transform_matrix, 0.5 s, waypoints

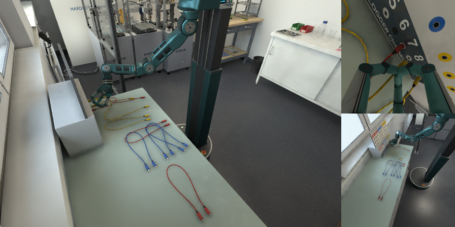R 698 -65 55, 67 5 -74, 43 -84 34, 1, tips 0 -10 138, 5 3 134, -9 5 138. Base. Camera 748 990 792, -38 -66 -64, -88 48 2
matrix: 0.601 0.430 0.673 0.698 0.546 -0.836 0.047 -0.065 0.583 0.339 -0.738 0.055; gripper: 0.001; thumb: 0.000 -0.010 0.138; index: 0.005 0.003 0.134; middle: -0.009 0.005 0.138
base: 0.000 0.000 0.000

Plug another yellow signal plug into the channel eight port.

matrix: 0.601 0.431 0.673 0.698 0.547 -0.836 0.047 -0.065 0.583 0.340 -0.738 0.049; gripper: 0.000; thumb: 0.000 0.002 0.129; index: -0.004 -0.003 0.126; middle: 0.004 -0.002 0.126
